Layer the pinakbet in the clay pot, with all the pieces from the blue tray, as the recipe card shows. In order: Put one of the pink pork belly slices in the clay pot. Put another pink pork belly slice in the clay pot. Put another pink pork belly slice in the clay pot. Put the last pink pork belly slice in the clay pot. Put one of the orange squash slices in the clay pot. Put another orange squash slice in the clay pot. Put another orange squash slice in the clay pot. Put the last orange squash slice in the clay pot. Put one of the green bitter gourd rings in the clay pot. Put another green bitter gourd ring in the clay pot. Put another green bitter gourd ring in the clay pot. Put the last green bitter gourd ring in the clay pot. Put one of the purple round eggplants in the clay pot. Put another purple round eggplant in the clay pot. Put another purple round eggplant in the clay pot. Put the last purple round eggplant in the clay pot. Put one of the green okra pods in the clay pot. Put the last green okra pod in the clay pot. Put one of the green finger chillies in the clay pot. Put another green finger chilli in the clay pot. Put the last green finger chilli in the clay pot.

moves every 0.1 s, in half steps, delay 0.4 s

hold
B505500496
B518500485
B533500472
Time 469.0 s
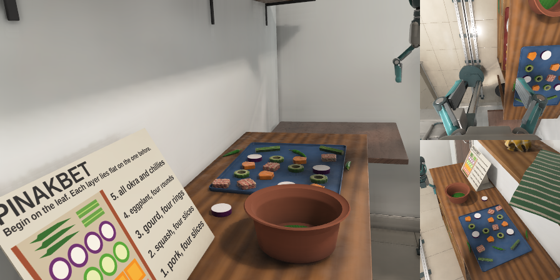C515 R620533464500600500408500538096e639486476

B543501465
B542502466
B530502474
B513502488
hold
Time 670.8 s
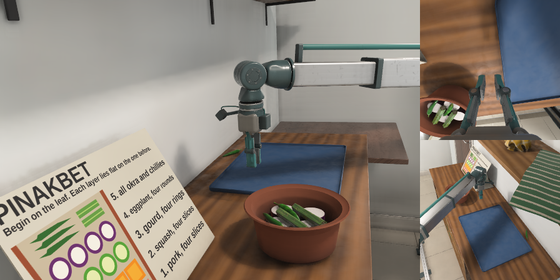C515 R522581489500600502548498588019e546526490

R492518642502460501500
R493516643502460501500
R492516642502458501500
R492516642504458502500
R492516642504458502500
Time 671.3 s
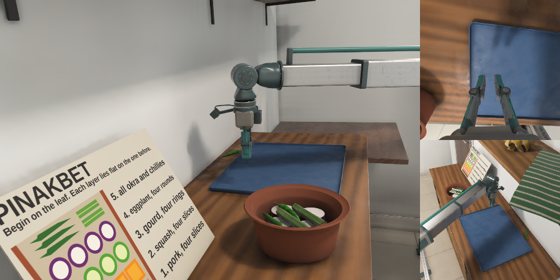C515 R520584519499600503521497598019e546529516

R492516642502460501500
R491516644502460501500
R491518644502460501500
R492518642502458501500
R492518642502458501500
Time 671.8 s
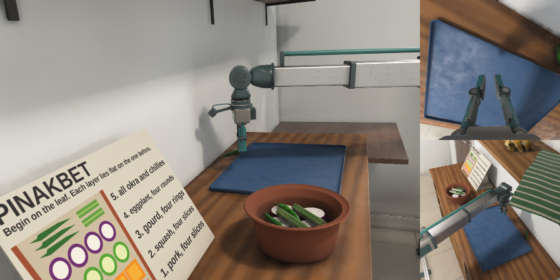C515 R519588548497600504492496600019e545532541

R492516642501458503500
R492516642501460503500
R493516629501462503500
R495512609502466501500
R496508576502472501500
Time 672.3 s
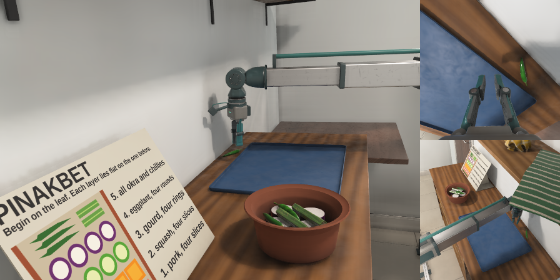C515 R517591577496600503463495593019e544535567

R499504543
hold
hold
hold
hold
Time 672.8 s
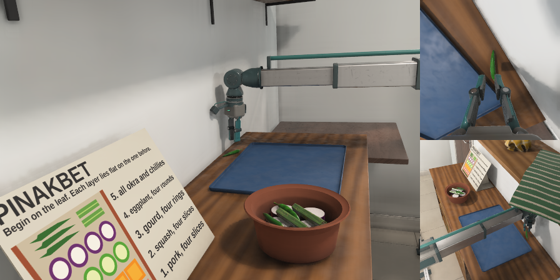C515 R516594599494600502442495581019e543538590

R497504501501500498507
R497510503499498497500
R496520505498498495500
R497528507498496495500
R498548506
R499564502499498497500
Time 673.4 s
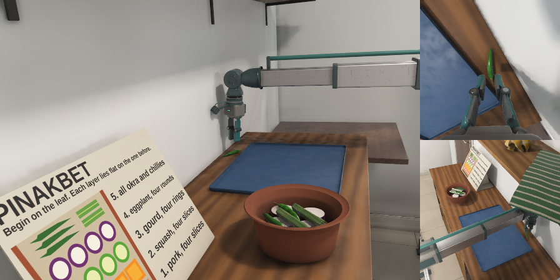C515 R516594601494600503440494580021e543538592

R500564500
R500550500
R500530500
hold
hold
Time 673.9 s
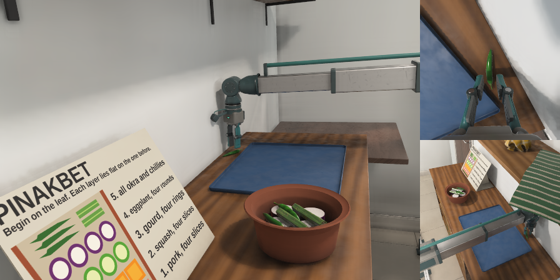C515 R515603602497600501439497579026e541544593

hold
hold
R500500500500500500486
hold
hold
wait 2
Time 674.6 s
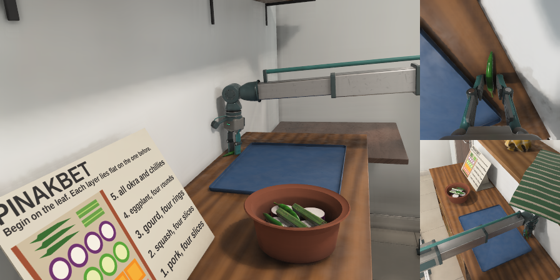C515 R515608602497600501439497579026e541550593

hold
R500486500
R501462498500502500500
R504432484500510500500
R509410458500522500500
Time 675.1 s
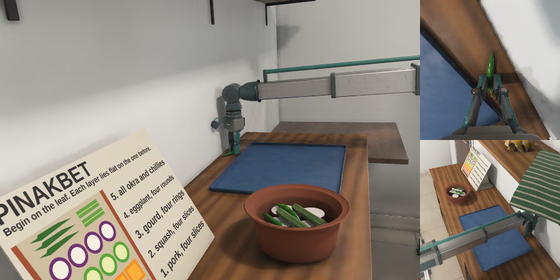C515 R515608602497600501439497579014e541550593

R517410425500534500500
R523430395500540500500
R526456372500544500500
R529472360499544497500
R531480355499544497500
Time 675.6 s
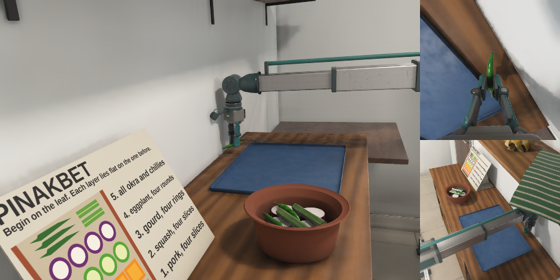C515 R516597598497600501445497583014e541542591

R531484355498544499500
R531484355500544500500
R531484355498544499500
R531484355498542499500
R531484355498542499500
